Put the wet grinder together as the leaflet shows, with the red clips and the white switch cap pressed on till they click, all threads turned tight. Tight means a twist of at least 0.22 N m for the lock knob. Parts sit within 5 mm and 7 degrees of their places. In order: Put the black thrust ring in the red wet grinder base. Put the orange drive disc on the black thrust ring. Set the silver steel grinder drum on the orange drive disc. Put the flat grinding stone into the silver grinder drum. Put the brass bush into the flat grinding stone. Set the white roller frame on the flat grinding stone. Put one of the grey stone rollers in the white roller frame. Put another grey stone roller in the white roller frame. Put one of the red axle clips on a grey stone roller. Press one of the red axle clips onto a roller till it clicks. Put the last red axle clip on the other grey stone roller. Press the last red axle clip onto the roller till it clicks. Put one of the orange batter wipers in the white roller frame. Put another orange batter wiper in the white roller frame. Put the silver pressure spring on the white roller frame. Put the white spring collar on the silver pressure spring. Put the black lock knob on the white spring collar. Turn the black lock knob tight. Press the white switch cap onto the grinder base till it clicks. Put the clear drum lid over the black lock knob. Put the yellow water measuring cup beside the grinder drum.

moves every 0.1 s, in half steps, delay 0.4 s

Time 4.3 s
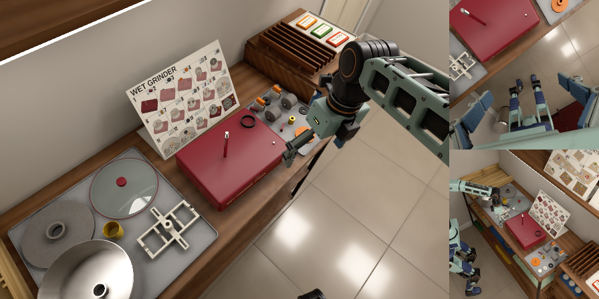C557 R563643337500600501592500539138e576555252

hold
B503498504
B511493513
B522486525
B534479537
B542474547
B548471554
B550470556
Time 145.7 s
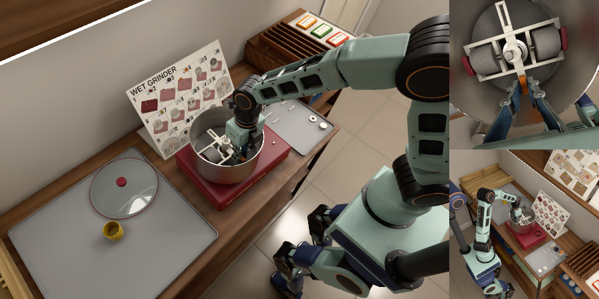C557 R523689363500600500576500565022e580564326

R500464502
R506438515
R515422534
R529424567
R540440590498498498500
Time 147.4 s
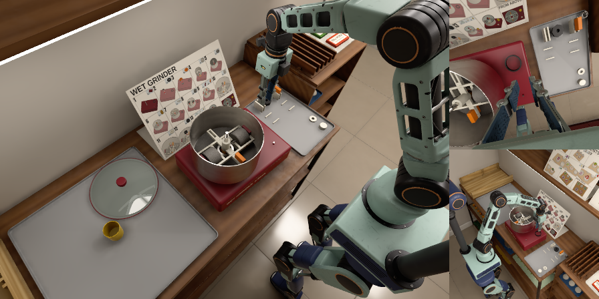C557 R547677418500600499574500567026e583568349

R544558605502498502500
R542558603
R541556597
R536552588
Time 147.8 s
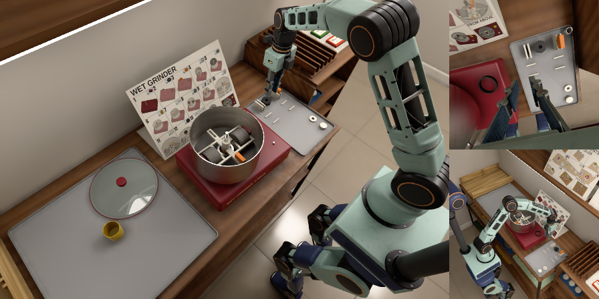C557 R557690440501600499573500568026e580580367

R527538566
R515522540
R504508517
hold
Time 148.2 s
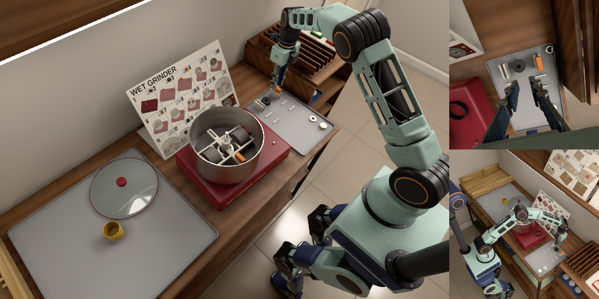C557 R567702462500600498573501569026e583596385

hold
hold
R500510502502498500500
R500522502
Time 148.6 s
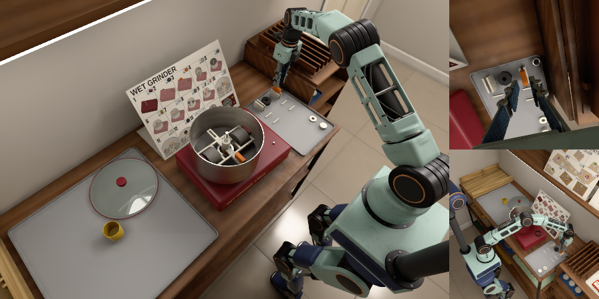C557 R571708472500600499573501569026e586606393

R500534500
R500538500
R502536500
R502526500e492516503
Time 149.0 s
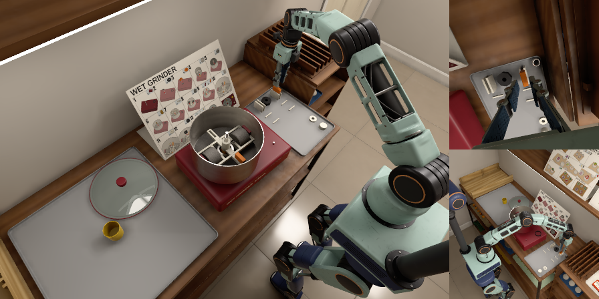C557 R571708473500600500572500569026e586606393

R500512500
R498504500
hold
hold
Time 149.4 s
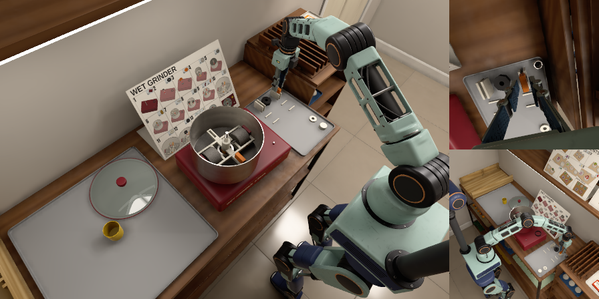C557 R571716473500600500572500569026e586609394

R500500500500500500474
hold
hold
hold
hold
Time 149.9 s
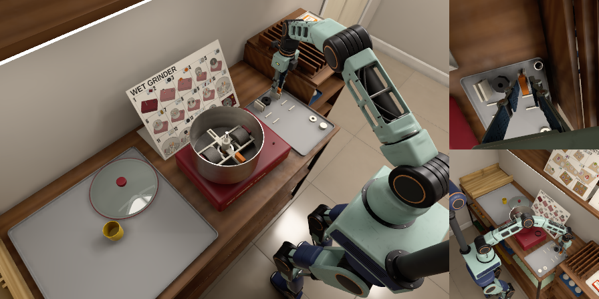C557 R571718473500600500572500569026e585611394

hold
hold
hold
R500484500
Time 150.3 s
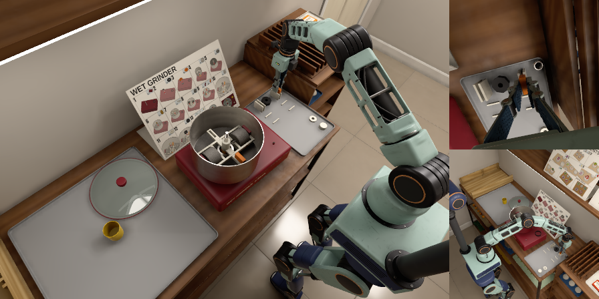C557 R571718473500600500572500569013e585611394

R500466500
R498436498
R495414493
R484408471
R469420447
R454434427
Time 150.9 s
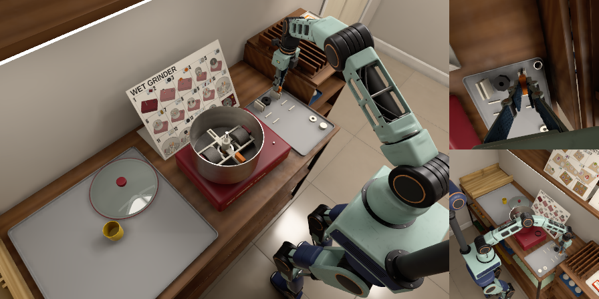C557 R571714473500600500572500569013e585608394

R443440413
R438442407498502498500
R438444409
R436444410496502499500
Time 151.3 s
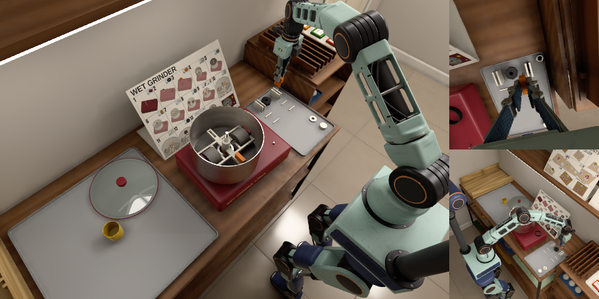C557 R567696467499600501572500569013e584596386

R435444414496502499500e485464433
R433444416
R427444415498502500500
R431444418
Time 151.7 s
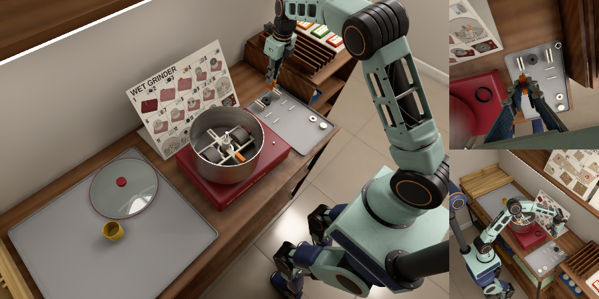C557 R554684448500600501573499569013e580581370

R429444419498502500500
R423448418
R421456418498502498500
R419470418
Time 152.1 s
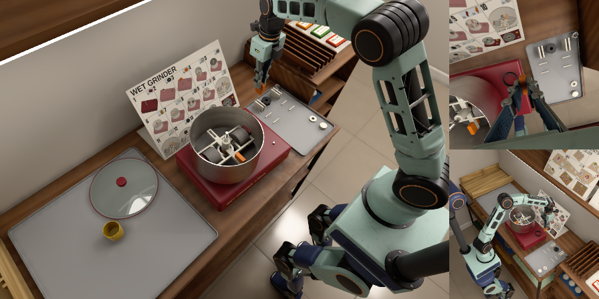C557 R540671429500600500574500568013e578573355

R415490417500502500500
R417524426
R423554433
R439576447e456532482
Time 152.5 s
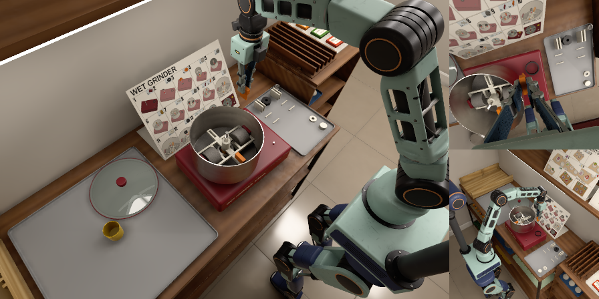C557 R524660411501600500575500567013e577570345

R457582464500502502500
R478566483500502502500
R493542495
R500520500
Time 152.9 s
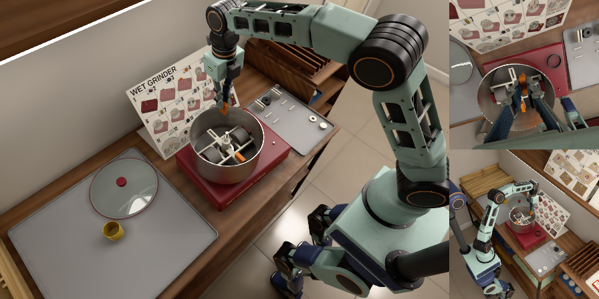C557 R506664395501600500575499566013e570574340

hold
R500500500
hold
hold
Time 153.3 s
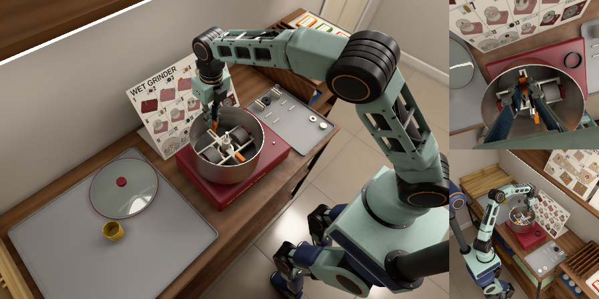C557 R500678390501600499576500565013e564579338

R500506498
R500510498
R500514498
R500514498
R500512500
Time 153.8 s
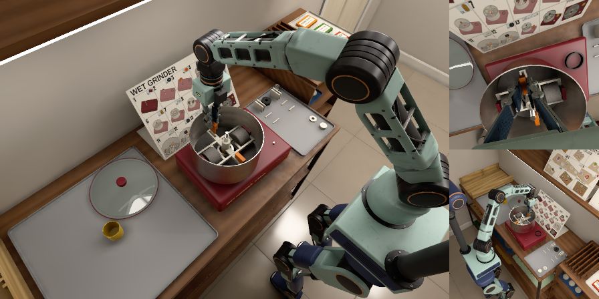C557 R500679390500600499576500565013e564579338

R500510500
hold
hold
hold
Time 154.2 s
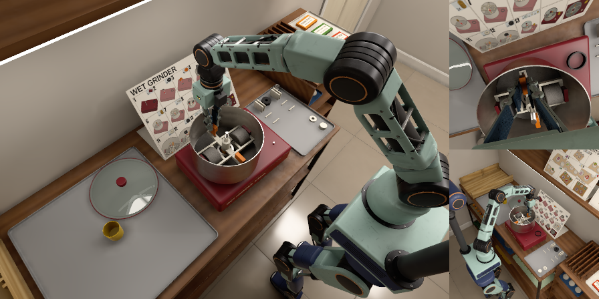C557 R500682389501600499576500565013e563580339

R500514500
R500526500
R500530500
R500524500
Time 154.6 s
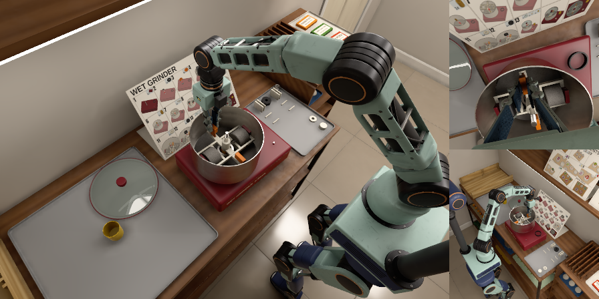C557 R500683389500600499576500565013e563580339

R502514500
hold
hold
hold
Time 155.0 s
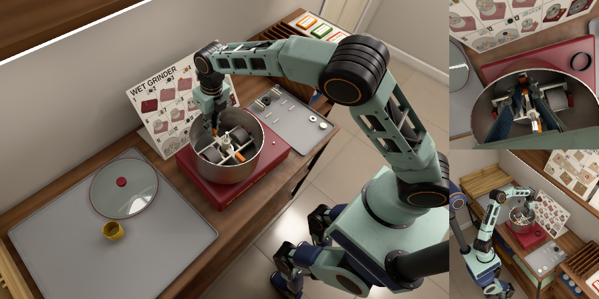C557 R500688389501600499576500565013e561581339

R500500500500500500513
hold
hold
hold
hold
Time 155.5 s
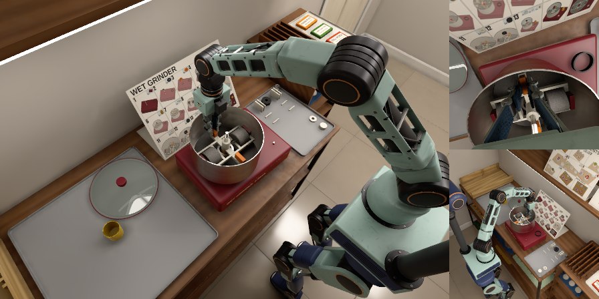C557 R500689389500600499576500565013e561582339

hold
R500484500
R500464502
R505434509
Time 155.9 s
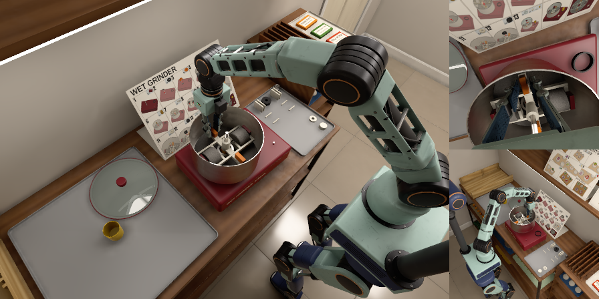C557 R500689389500600499576500565026e561582339

R515414520500504498500
R531416541500510500500
R546436559498516500503
R562466579498524500500
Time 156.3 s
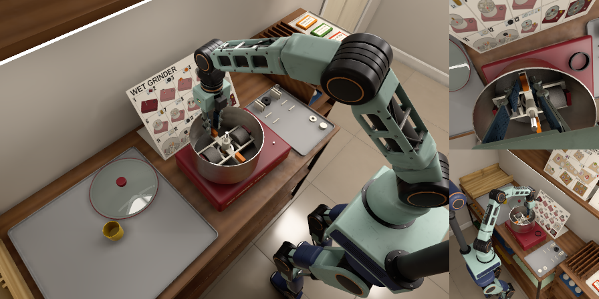C557 R500684390500600499576500565026e562581339

R570492593500532500504
R575512597500538498500e505508537
R575522597500540498500e500516540
R575528599500542500500e502520547
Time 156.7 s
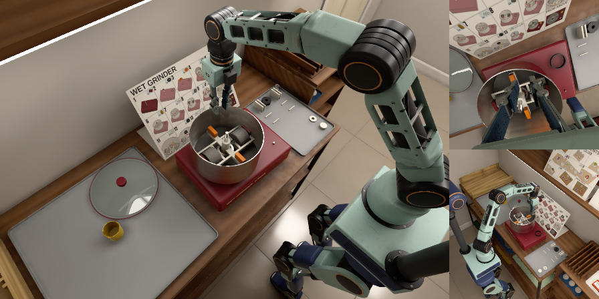C557 R508668400500600499581500558028e568575341

R574532595502544500503
R574534595502546500500
R572536595502546500500
R574536595502546500500
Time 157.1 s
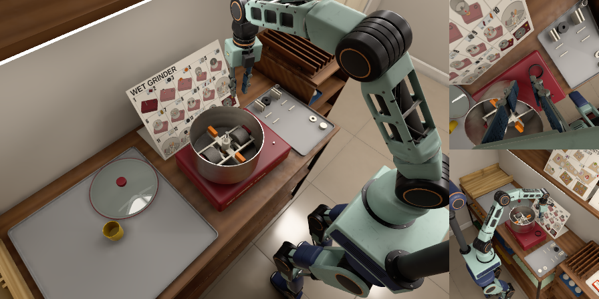C557 R524670421500600499594500533030e570577350

R574534595502544500500
R572534593502542500500
R574536595502542498503
R573536597502540500500
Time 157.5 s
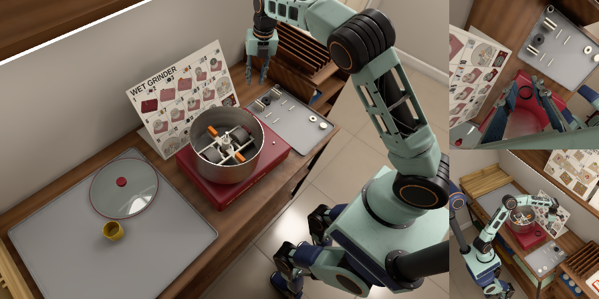C557 R540678442500600499600500499033e571583362

R575536597502536500500
R572534591502530500500
R563530582502524500500
R542522558502516500500
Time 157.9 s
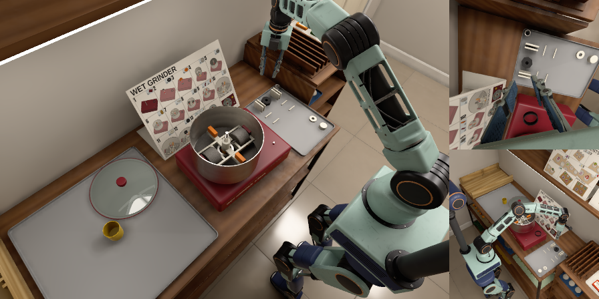C557 R556685462500600499595499467036e575594377

R527514538502510500500
R512506518
hold
hold
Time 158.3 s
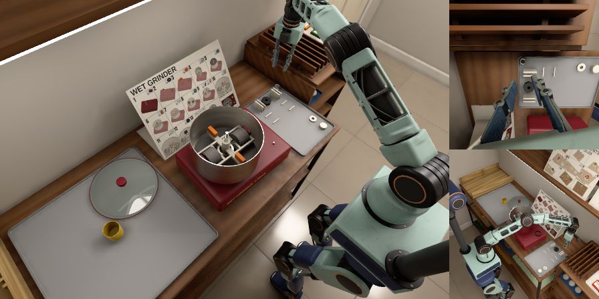C557 R571692480500600499585499448036e584609394

hold
hold
R507510507509508493495
R514526514516514490500
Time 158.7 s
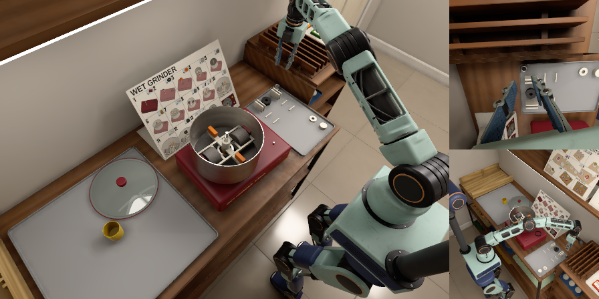C557 R573693484500600500584500446036e588615398

R513550510513512492500
R509574505507506495500e474528496
R506590503503504496500
R500592502
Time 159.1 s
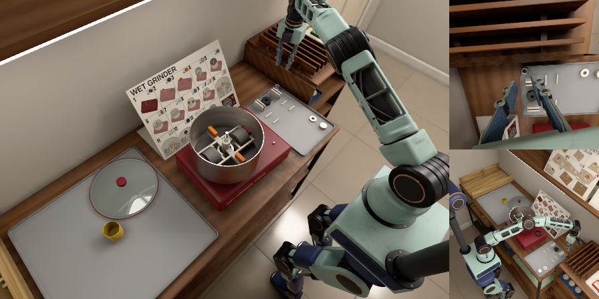C557 R574695485503600504582500443031e587614397

R500580500
R500562500
R498546500
R500532500
